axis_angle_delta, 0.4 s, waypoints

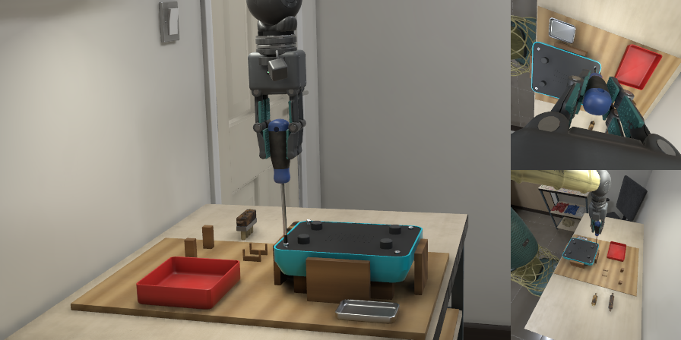R 689 100 1107, -1 1 -100, 100 -5 -1, 31. Base. Camera 395 1362 1339, 25 -95 -20, -97 -25 -4

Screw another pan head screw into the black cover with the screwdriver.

position: 0.2 -0.1 0.0; rotation: -0.13 -0.22 -0.97 3.8; gripper: 0.0
base: 0.1 0.0 0.0
